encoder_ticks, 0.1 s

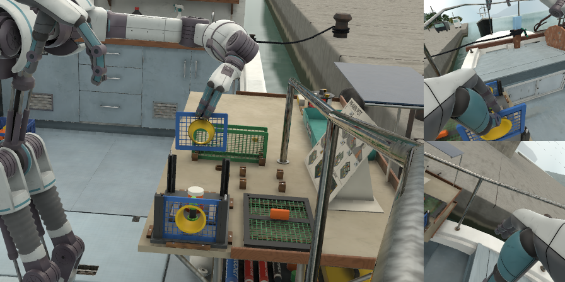R joints 15 86 37 95 86 -94 2, 501 -689 1417, 0 -1 -100, 100 0 0, 119, tips 21 -14 152, 30 130 154, 6 130 155. L joints 96 37 -84 96 123 -62 -21, 603 -33 1169, -38 -16 -91, -21 98 -8, 0, tips 22 -48 152, 29 -69 154, 6 -68 154. Torso joints 551. Base. Camera 1020 -1632 1659, -22 92 -33, 97 25 6
2219,3023,2465,3125,3032,981,2070,119,21,-14,152,30,130,154,6,130,155,3136,2472,1095,3138,3445,1341,1808,0,22,-48,152,29,-69,154,6,-68,154,551,0,0,2048

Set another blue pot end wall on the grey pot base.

2219,3022,2465,3126,3031,980,2071,119,21,-14,152,30,130,154,6,130,155,3130,2477,1099,3147,3441,1348,1795,0,23,-65,146,29,-59,150,6,-62,151,551,0,0,2048
